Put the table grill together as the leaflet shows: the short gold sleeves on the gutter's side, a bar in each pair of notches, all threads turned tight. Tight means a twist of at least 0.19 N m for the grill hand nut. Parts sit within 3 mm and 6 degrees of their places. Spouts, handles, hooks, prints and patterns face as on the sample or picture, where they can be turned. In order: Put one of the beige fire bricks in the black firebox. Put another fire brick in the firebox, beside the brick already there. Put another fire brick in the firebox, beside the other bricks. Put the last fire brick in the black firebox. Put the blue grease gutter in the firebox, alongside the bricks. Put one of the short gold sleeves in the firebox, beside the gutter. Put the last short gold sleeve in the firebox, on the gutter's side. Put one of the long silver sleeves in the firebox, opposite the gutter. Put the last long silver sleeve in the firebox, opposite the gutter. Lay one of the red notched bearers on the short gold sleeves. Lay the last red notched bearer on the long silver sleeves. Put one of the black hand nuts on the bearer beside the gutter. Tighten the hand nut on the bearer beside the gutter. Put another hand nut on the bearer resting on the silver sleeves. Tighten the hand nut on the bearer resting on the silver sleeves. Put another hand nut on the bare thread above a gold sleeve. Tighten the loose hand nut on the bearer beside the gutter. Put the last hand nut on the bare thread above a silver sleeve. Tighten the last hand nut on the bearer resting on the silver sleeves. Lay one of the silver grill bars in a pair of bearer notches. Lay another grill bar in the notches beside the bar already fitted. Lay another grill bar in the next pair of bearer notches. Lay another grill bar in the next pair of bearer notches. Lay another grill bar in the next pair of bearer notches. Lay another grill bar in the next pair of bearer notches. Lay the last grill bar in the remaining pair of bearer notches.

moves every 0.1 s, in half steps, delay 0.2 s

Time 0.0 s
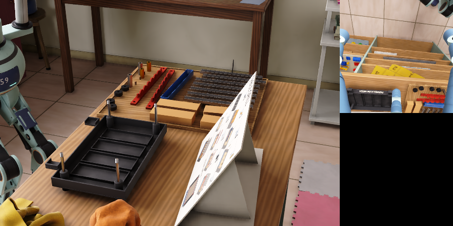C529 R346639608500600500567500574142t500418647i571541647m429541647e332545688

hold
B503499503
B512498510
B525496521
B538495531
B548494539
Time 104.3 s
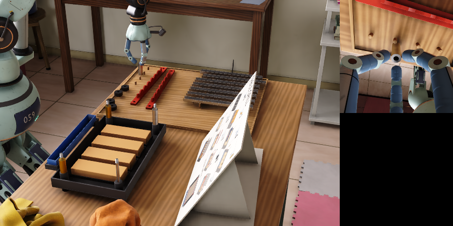C529 R470687689500600500443500418022t500481646i516510647m484510647e417565653

hold
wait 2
Rt500505500i496497500m505497500
hold
Rt500505500i496497500m505497500
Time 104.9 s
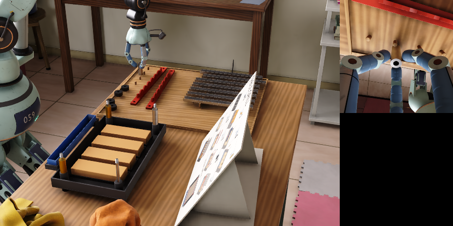C529 R470689689501600500443500418022t500481646i516510647m484510647e418566654

Rt500505500i495497500m505497500
Rt500504498i494497497m506496497
Rt500509495i488493492m512493492
Rt500513492i483490488m517490488
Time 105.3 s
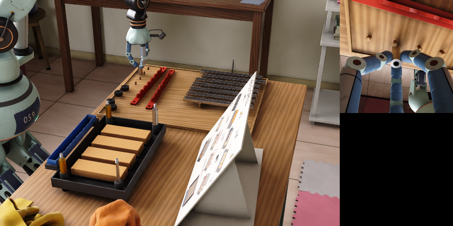C529 R470689689501600500443500418013t500485647i513507648m488507648e418566654

Ri484491490m515491490
R500490500i485491491
R500476500t500512494i486491491
R501458493
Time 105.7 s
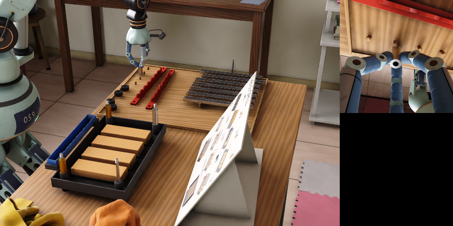C529 R470689689501600500443500418010t500486646i511507646m490507646e418566654

R500440477
R499442450
R497462421
R497478402500502503500
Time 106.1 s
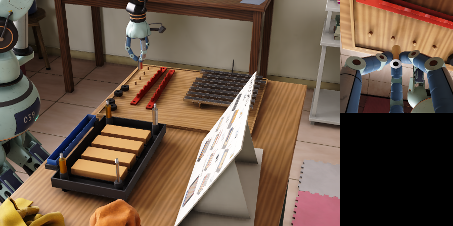C529 R470681687501600500443500418010t500486646i512507646m490507646e414562651

R498484395
R499484393
R498484395498502499500m513490491
R496484394
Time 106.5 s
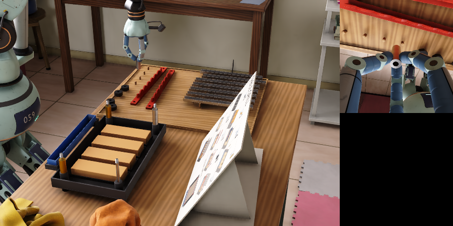C529 R469674667500600501443500418010t500486646i512507646m490507646e409556640

R498484395
R497484392
R497484392499502502500
R498486395
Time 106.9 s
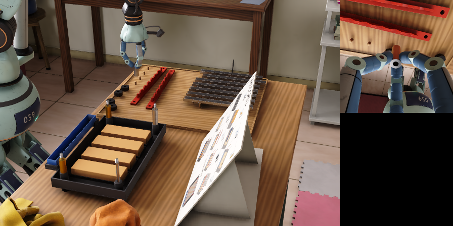C529 R469671644500600501442501419010t500486646i511507646m490506646e403553631

R499484393
R496484394
R497484392498502499500
R498484395
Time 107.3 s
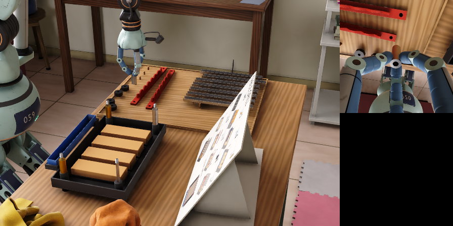C529 R468668621500600501441501419010t500486646i511507646m490506646e400552625

R498486395497502500500
R498486395i487490491m513490491
R498484395
R498484395
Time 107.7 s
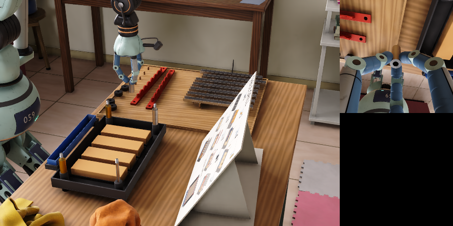C529 R468664601501600501440501420010t500486646i511507646m490506646e400552619

R496486394499502502500
R498484395
R499484393498502499500
R499484393498502499500
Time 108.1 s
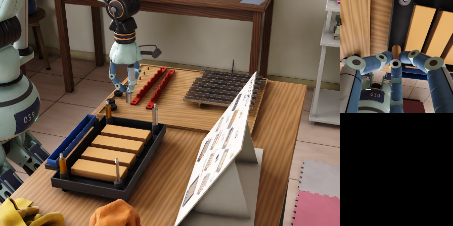C529 R467661575500600500440500420010t500485646i512506646m490506646e402555611

R498486395
R496486394
R496486394t500513493i487491492m512489491
R498484395497502500500
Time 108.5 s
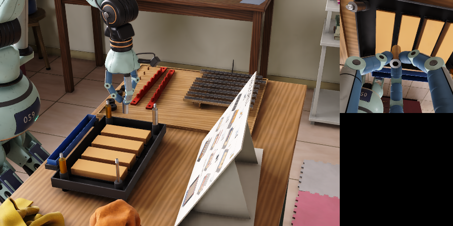C529 R467657552500600500439501421010t500485646i512506646m490506646e405560601

R498484395
R498486395
R496486394500502500500
R498488398
